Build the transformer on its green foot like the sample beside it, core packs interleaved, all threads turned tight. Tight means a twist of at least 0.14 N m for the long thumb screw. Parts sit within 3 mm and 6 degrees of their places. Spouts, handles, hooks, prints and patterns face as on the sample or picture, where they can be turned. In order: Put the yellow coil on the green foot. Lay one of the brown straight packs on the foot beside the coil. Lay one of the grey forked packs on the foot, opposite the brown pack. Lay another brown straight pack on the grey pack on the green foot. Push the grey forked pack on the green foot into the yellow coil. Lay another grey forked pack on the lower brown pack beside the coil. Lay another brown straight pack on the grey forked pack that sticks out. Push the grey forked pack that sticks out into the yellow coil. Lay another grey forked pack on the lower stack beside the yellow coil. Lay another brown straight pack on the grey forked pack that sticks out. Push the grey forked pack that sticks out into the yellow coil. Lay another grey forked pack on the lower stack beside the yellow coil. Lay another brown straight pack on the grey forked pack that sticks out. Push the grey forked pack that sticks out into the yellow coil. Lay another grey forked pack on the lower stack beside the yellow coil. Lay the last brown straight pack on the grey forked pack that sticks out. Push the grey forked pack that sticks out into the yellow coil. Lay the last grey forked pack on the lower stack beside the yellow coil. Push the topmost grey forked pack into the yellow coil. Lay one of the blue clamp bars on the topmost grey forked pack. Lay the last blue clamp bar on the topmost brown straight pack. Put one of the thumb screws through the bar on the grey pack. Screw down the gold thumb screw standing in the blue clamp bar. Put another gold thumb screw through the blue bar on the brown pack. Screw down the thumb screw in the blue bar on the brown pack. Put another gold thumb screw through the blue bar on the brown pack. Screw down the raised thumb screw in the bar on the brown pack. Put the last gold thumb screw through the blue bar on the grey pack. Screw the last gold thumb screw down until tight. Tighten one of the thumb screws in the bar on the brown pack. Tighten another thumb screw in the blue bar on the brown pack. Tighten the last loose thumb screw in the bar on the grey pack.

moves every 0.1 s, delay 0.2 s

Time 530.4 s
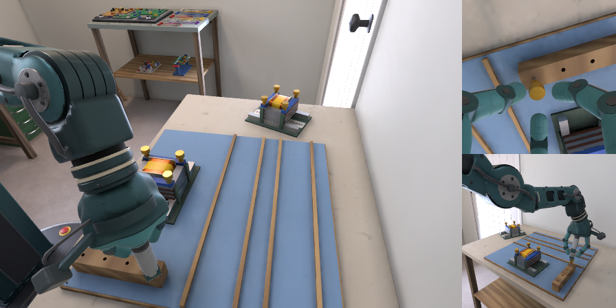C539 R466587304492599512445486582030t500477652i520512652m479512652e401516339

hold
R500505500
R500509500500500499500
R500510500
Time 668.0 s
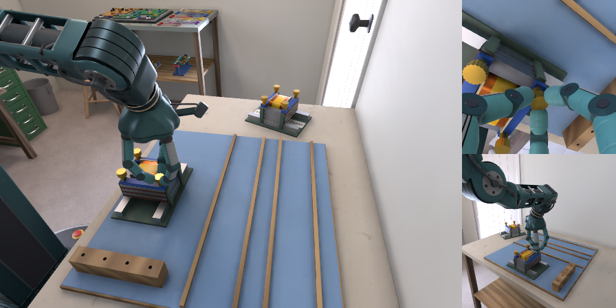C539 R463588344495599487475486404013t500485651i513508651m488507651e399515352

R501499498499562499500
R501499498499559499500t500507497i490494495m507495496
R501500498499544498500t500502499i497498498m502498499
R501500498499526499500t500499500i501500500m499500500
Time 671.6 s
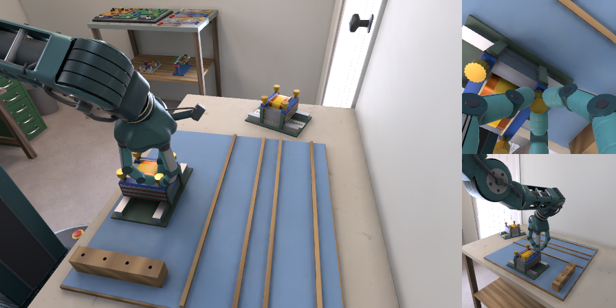C539 R464589343500600500476500403011t500486651i511507650m487507650e399515348

R499500499500555499500
R499500500500555499500
R500499501500548499500
R500499501500538499500
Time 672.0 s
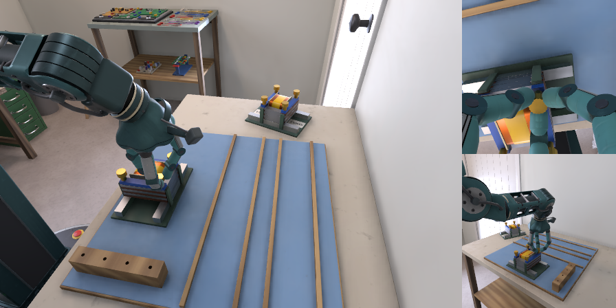C539 R463589343499600500415499447011t500486651i511506650m487507650e386523354

R500499501500523499500
R500499501500511499500
hold
hold
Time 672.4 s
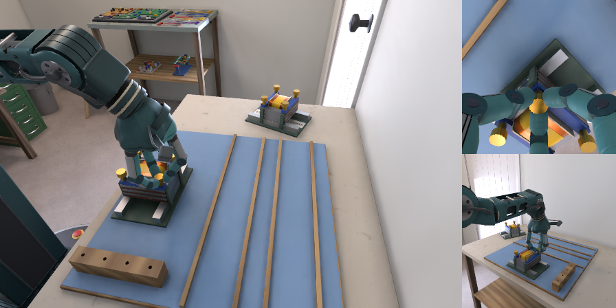C539 R463589343500600501400500494011t500486650i511507650m487507650e382525357

Rt500518490i479488486m522487485
Rt500505498i493496497m507496497
Rt500499500i501500500m499500500
Rt500499500
Rt500499499i501501499m499501499
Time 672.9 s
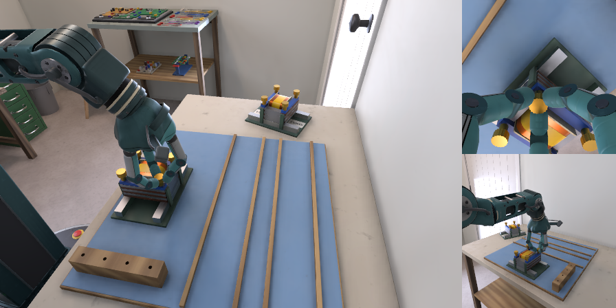C539 R463589343500600500400500499011t500486651i511507650m487507651e381525358

Rt500498499i501501499m498501499
R500500500t500493500i505503500m494503500
Rt500490501i510506501m491505501
Rt500491502i510506502
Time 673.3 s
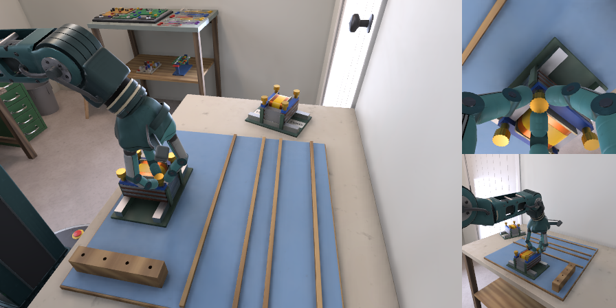C539 R464588343500600500400500500017t500483651i514508650m485509651e381525358

Ri506504501m495503501
Ri502501501
Rt500499500i501500501m498501501
Rt500499500
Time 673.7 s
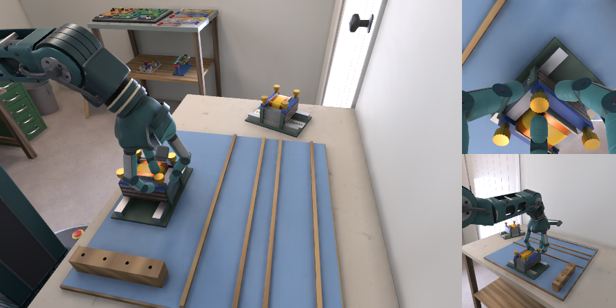C539 R463588343501600500400501500037t500473652i524514652m477513651e381525358

hold
Rm498501502
Rm498501502
Rm497502502
R500500500
R500498500m497502501
R500492500t500494500i505503500m492505500
R500484500t500492500i506503500
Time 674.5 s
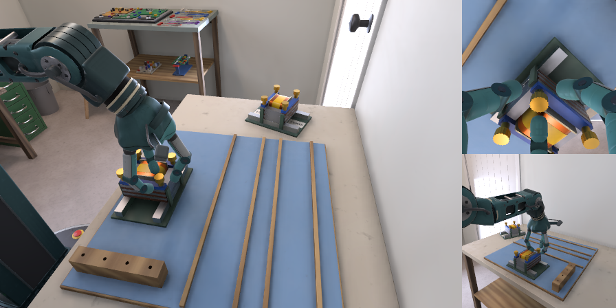C539 R463588343501600501400501500039t500472652i525514653m476514653e381525358

R499477500t500495500i504502500m497502499
R498471500t500493500i506504500m495503500
R493467502t500490500i510506500m492505500
R486464503t500485500i514508500m487508500
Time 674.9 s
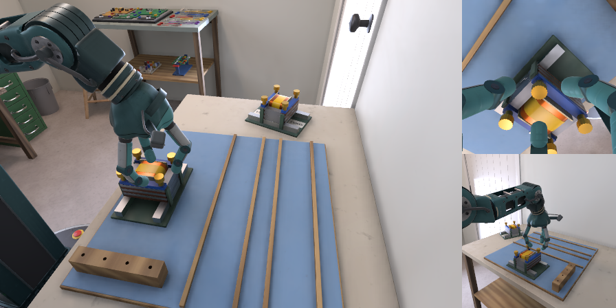C539 R463581343501600500400501500052t500465652i529517653m469518653e381526358

R482468504t500483500i516509500m485509500
R484474504t500482500i516509500m484509500
R490484503500500501500t500482500i516509500m484509500
Rt500482499i516509499m484510499
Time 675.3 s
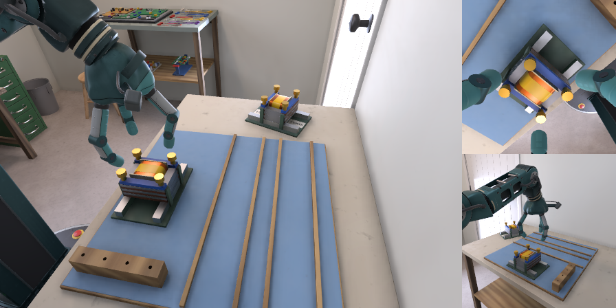C539 R459568344501600500400501500081t500451653i542524653m458524653e378527359

Rt500482499i516510499m483510499
Rt500481499i517510499m484510499
Rt500488501
Rt500496501i506503500
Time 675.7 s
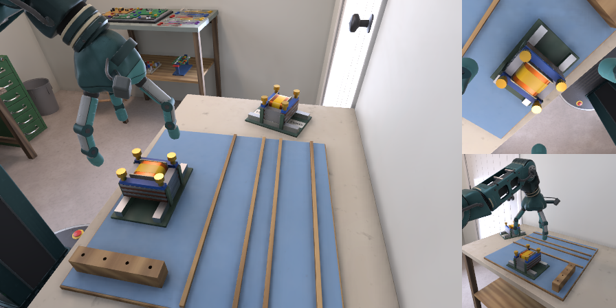C539 R456564345500600500400500500132t500425652i564537653m435537653e377527359

Rt500499500
hold
hold
hold
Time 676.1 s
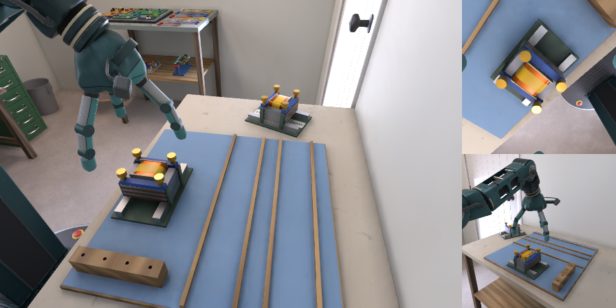C539 R456564345500600500400500500148t500416653i573542652m427542652e377527359

hold
hold
hold
hold
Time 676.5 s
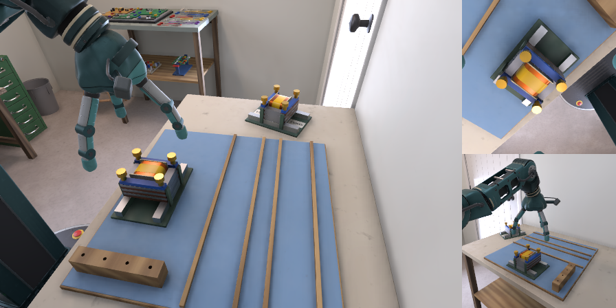C539 R456564345500600500400500500148t500415652i573542652m427542652e377527359

hold
hold
hold
hold
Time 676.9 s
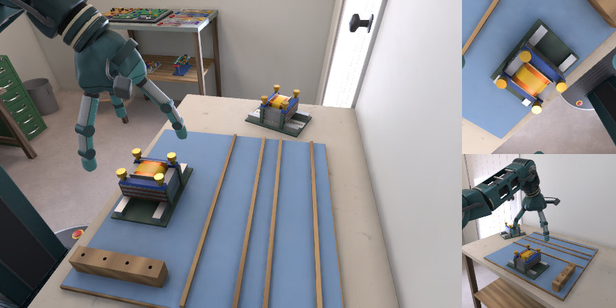C539 R456564345500600500400500500148t500415652i573542652m427542652e377527359

done
